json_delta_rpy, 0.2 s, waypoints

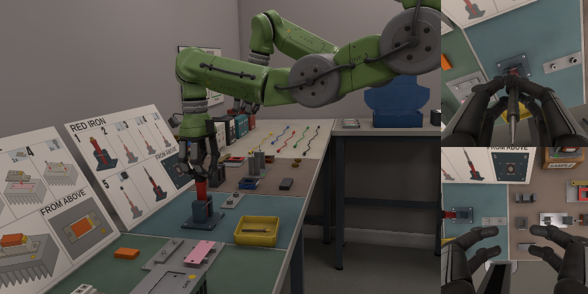R 510 -195 235, 30 0 -96, 0 -100 0, 45, tips 18 -31 130, 18 31 131, -18 30 131, -18 -30 130. L 560 54 127, 0 0 -100, -36 -93 0, 0, tips 20 -2 143, 18 -8 148, -18 2 143, -18 10 148. Base. Camera 211 882 382, 33 -92 -21, -94 -32 -6

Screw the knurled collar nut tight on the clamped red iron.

{"right": {"position": {"x": 0.5, "y": 0.3, "z": -0.2}, "thumb": {"thumb_x": 0.0, "thumb_y": 0.1, "thumb_z": 0.0}, "index": {"index_x": 0.0, "index_y": 0.1, "index_z": -0.1}, "middle": {"middle_x": 0.0, "middle_y": 0.0, "middle_z": -0.3}, "ring": {"ring_x": 0.0, "ring_y": 0.4, "ring_z": 0.2}}, "left": {"position": {"x": 0.1, "y": 0.6, "z": -1.2}, "rotation": {"roll": 0.0, "pitch": 0.0, "yaw": -10.7}, "thumb": {"thumb_x": -1.3, "thumb_y": -2.9, "thumb_z": -1.4}, "index": {"index_x": 0.0, "index_y": 16.7, "index_z": -8.1}, "middle": {"middle_x": 0.0, "middle_y": 4.5, "middle_z": -2.1}, "ring": {"ring_x": 0.0, "ring_y": -18.5, "ring_z": -8.6}}, "base": {"forward": 0.1, "left": 0.1, "turn_left": 0.0}}
